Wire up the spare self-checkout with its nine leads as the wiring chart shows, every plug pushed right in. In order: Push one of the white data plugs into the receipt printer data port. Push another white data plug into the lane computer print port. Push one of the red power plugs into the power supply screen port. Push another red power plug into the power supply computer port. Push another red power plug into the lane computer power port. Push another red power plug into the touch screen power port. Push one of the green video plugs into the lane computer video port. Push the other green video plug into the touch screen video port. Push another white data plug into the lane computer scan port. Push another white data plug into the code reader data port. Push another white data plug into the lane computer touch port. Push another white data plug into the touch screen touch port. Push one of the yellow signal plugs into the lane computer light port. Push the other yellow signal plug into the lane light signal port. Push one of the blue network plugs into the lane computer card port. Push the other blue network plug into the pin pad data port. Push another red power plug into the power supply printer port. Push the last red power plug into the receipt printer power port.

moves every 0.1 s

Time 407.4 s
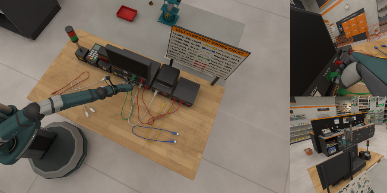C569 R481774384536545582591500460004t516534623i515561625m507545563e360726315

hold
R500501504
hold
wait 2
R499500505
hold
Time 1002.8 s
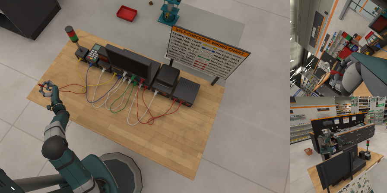C569 R343751365410482539539501592000t518535607i519556608m507545562e407698268

R506446499506499515500t502516491i502485490
R506445499506499513500t502514492i502486491
R505446500505499511500t502512493i502488492
R504445500504499510500t502510495i501490494
R504444500503499508500t502508495i502492495
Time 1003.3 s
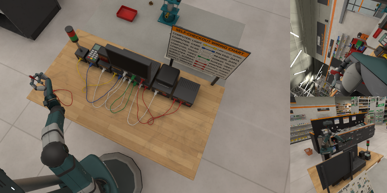C569 R345721365415460534537501593000t518535607i518556608m507545562e411691261

R504444499502499506500t501508496
R503445499502499504500
R503444500501500503500
R503444500501500503500
R503444499501500503500
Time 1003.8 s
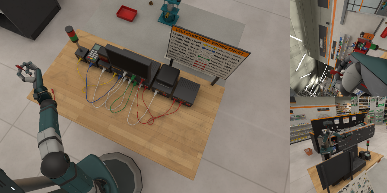C569 R347692364417454532535501594001t519535607i520556608m507545562e416683251

R503444499501500503500
R503444500501500503500
R503443500502500503500
R503444500502500503500
R503444500501499504500
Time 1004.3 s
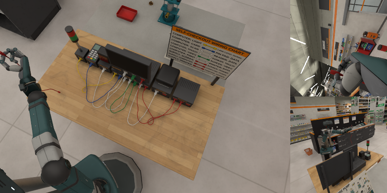C569 R348663364420448530534500594001t519535607i520556608m507545562e420680245

R503444500501499504500t501509495i501491494
R504444500501500503500t501508496i501492495
R504444500502500503500t501510495i501490494
R504446499502500503500t501512494i501489493
R503451500501499503500t501513493i501487492
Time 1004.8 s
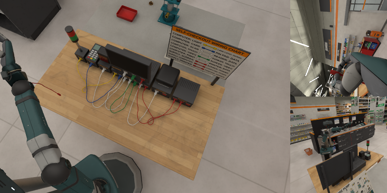C569 R349634364422443527533500594000t519535607i520556608m507545562e420680246

R502463500t502515491i502486490
R502474500501500502500t502517490i502484489
R502487500501500501500t502516491i503485490
Rt501511494i502489493
R501500500t501508496i502492495
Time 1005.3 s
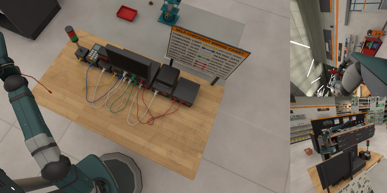C569 R350625364423442526533500595001t519535607i521556608m507545562e419682248

hold
Ri499491495
hold
hold
hold
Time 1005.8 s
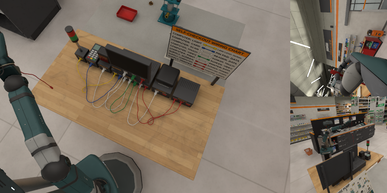C569 R350625364423442526533500595000t519535607i519556608m507545562e419682248

hold
hold
hold
hold
hold
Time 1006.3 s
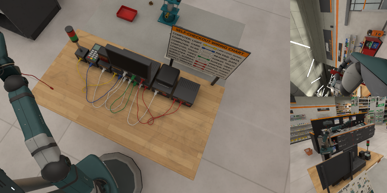C569 R350625364423442526533500595000t519535607i519556608m507545562e419682248

hold
hold
hold
hold
hold
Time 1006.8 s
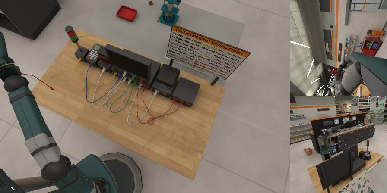C569 R350625364423442526533500595000t519535607i519556608m507545562e419682248

hold
hold
hold
hold
hold
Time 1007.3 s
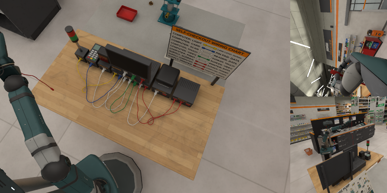C569 R350625364423442526533500595000t519535607i519556608m507545562e419682248

hold
hold
hold
hold
hold
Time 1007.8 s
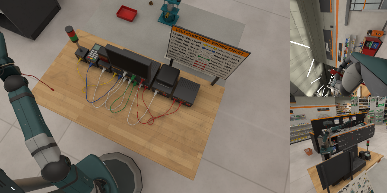C569 R350625364423442526533500595000t519535607i519556608m507545562e419682248

hold
hold
hold
hold
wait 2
R509499497500501500500
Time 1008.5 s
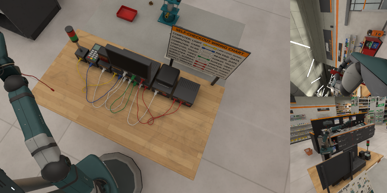C569 R350625364423442526533500595000t519535607i519556608m507545562e419682248

R519499495500502500500
R532499490500504500500
R542499488500506500500
R548499486500507500500
R551499485500508500500t500510495i502489494
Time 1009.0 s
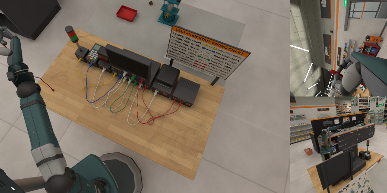C569 R369625358426441533541500591000t519535607i519556608m507545562e426677237

R552500485500508500500t501512493i503488492
R552499486500508500500t501514492i503487491
R553499486499509500500t501516491i503485490
R553499486499509500500t502517490i504484488
R553500486500510500500
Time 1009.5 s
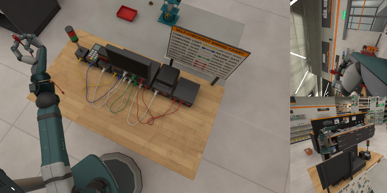C569 R396625351432442545555500584000t519535607i519556608m507545562e434673222

R553500486500510500500
R553499486500511500500i504484489
R554499486500511500500
R554499486500511500500
R554499486500512500500
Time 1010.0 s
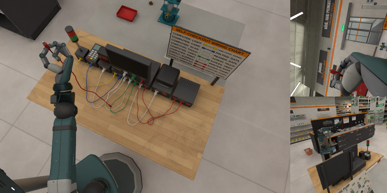C569 R423625344441442557570500572000t519535607i519556608m507545562e436673209

R554499486500512500500
R554500486500512501500
R554500487500512501500
R554500488500513501500
R555499488500513500500
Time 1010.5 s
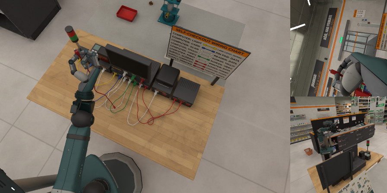C569 R449625338455442568583500555000t519535607i519556608m507545562e434674203

R556499489500513500500
R556499489500513501500
R555500487500513501500
R552500485500513500500
R547500484500512500500
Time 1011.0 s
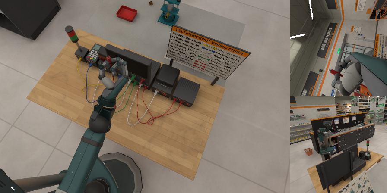C569 R476625331471442576594499535000t519535607i519556608m507545562e431674203

R537499486500509501500
R526499490500506501500
R515499495
Rt501513493i503487491
R503500500500501500500t500509496i502490494
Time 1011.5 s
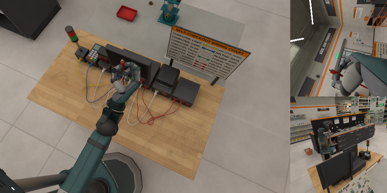C569 R485625328477442578596500528000t519535607i519556608m507545562e430674204

Rt500507497i502492495
hold
hold
hold
hold
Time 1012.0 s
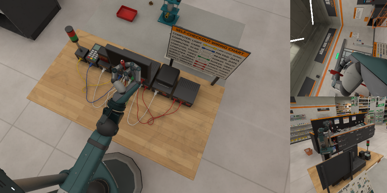C569 R485625328477442578596500528001t519535607i520556608m507545562e430674204

hold
hold
hold
B500500497
B500500491
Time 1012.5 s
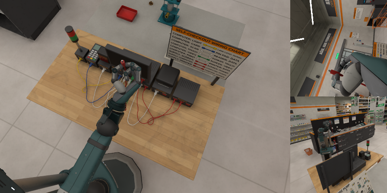C569 R485625328477442578596500528001t519535607i520556608m507545562e430674204

B500500482
B500500472
R501500499 B500500464
B500500456
B500500448
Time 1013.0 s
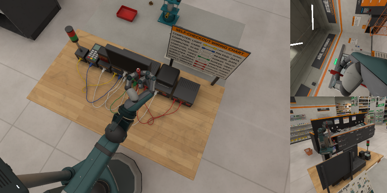C569 R500625320487442580599500516001t519535607i520556608m507545562e429674203

B500500441
B500500435
R501500499 B500500429
B500500424
B500500420
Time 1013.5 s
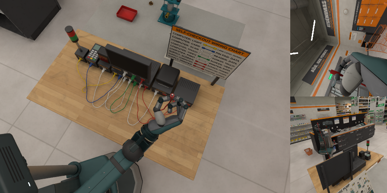C569 R525625297507442581600500491001t519535607i520556608m507545562e428674202

B500500417
B500500414
B500500414
B500500413
B500500414
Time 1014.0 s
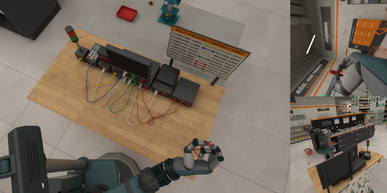C569 R548625262532442575592500461001t519535607i520556608m507545562e427674201

Rt501508496 B500500414
B500500417
B500500421
B500500425
B500500430
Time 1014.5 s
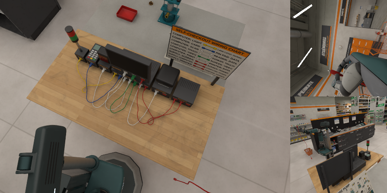C569 R559625225552442563577500436001t519535607i520556608m507545562e425674200

B500500436
B500500443
R500500500 B500500450
B500500457
R500500500 B500500465
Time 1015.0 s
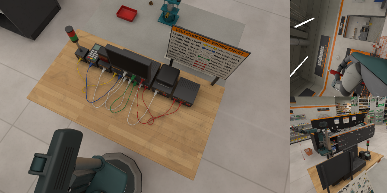C569 R560625199562442552564500423001t519535607i520556608m507545562e424674200

B500500474
R500500501 B500500483
hold
R500500501 B493500498
B480500501
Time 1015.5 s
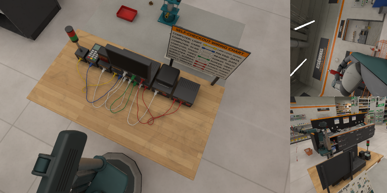C569 R559626194565442550561500421001t519535607i520556608m507545562e423674200

B464500501
B451500501
B444500500
B443500500
B448500500
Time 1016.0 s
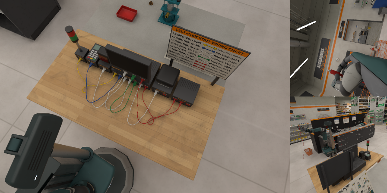C569 R536625209564442550561500421001t519535607i520556608m507545562e402674213

R501500499 B459500500
B475500500
B490500503
B499500514
B501500526
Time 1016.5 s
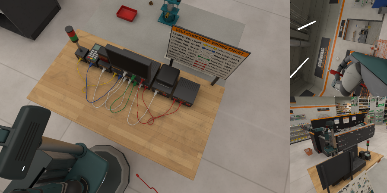C569 R529625216563442551563500422001t519535607i520556608m507545562e392674219

B500500531
R499499502 B500500521
R500500500
Rt502509496
Rt502508496
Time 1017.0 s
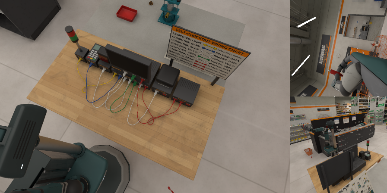C569 R529625223560442554567500425001t519535607i520556608m507545562e393674219

hold
hold
hold
hold
hold
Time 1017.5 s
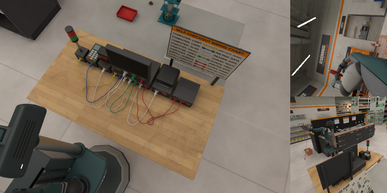C569 R529625223560442554567500425001t520535607i520556608m507545562e393674219

hold
R504500506500498500500
R510501515500497501500
R517503526499495501500
R522503534499493502500
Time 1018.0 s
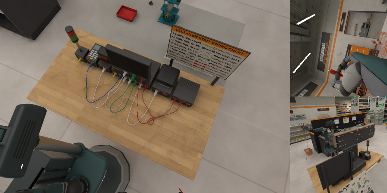C569 R534626231558443558571500429001t520535607i520556608m507545562e396674219

R526504540499492502500
R527503543499492502500t501510495i501490494
R528504545499492502500t501512494i501489493
R528504545498492502500t501513493i502487492
R528504545498493502500t502515492i502486491
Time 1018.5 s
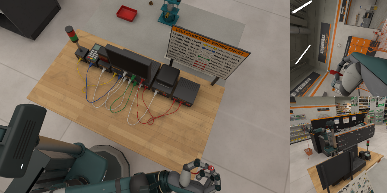C569 R548628253552446567580502440001t519535607i521556608m507545562e412673220

R527504545498493501500t502517490i501484488
R527504545499493501500
R528504544499494502500t502517490
R527504542498494502500i504484489
R523503538498495502500
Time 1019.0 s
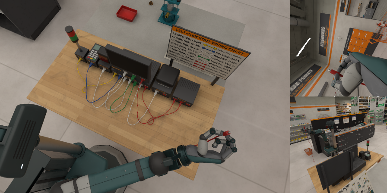C569 R562630275546450573586503449000t519535607i519556608m507545562e430677226

R517502529499496501500
R511501519
R506501509t502516491i503486490
R501500503t501511494i502489493
R499500500500500500500t501508496i502492495
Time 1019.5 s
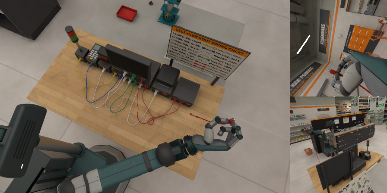C569 R566631282544450575587503451001t519534607i523556609m507545562e438680230

hold
R500500500i497491494
hold
hold
Ri502492495
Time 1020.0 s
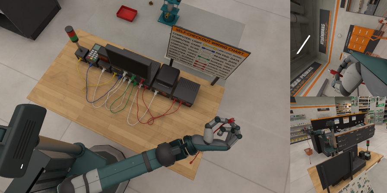C569 R566631282544450575587503451001t519535607i519556608m507545562e438680230

hold
hold
hold
hold
hold
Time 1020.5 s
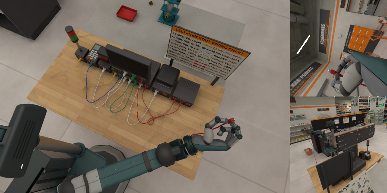C569 R566631282544450575587503451001t519535607i520556608m507545562e438680230

hold
hold
hold
hold
hold
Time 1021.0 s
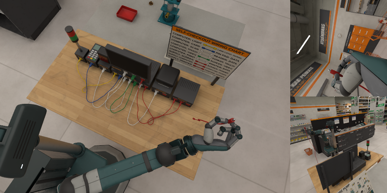C569 R566631282544450575587503451001t519535607i520556608m507545562e438680230

hold
hold
hold
hold
hold
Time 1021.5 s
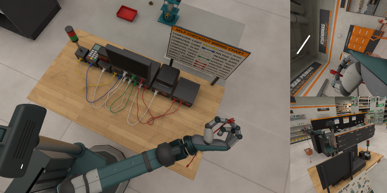C569 R566631282544450575587503451001t519535607i520556608m507545562e438680230

hold
hold
hold
hold
hold
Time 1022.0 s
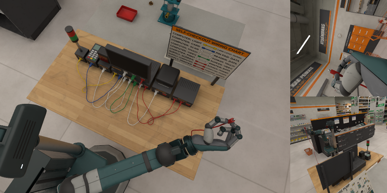C569 R566631282544450575587503451001t519535607i520556608m507545562e438680230

hold
hold
hold
hold
hold
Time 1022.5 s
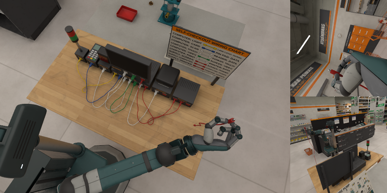C569 R566631282544450575587503451001t519535607i520556608m507545562e438680230

hold
hold
hold
hold
hold
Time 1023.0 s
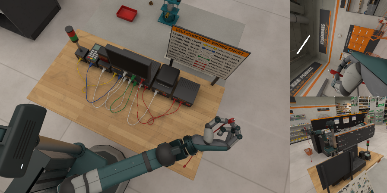C569 R566631282544450575587503451001t519535607i520556608m507545562e438680230

hold
hold
hold
hold
hold
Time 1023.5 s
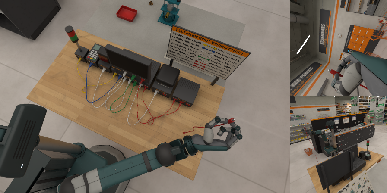C569 R566631282544450575587503451001t519535607i520556608m507545562e438680230

hold
hold
hold
hold
hold
